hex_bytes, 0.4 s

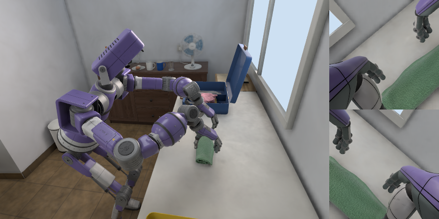R 151 613 699, -11 99 2, 99 11 -2, 76, tips 15 1 124, 21 93 125, 4 92 125, -12 92 122. L 177 612 870, -13 99 3, -93 -13 33, 76, tips 15 -1 124, 21 -92 125, 4 -92 125, -12 -93 122. Base. Camera 690, -4 49 87, 100 7 0

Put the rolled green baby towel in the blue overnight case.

7FE7F67F48468107EB36680080080080080080080080080080080080082B7EA8087DE7FB7E8344800800800800800800800800800800800800800800800
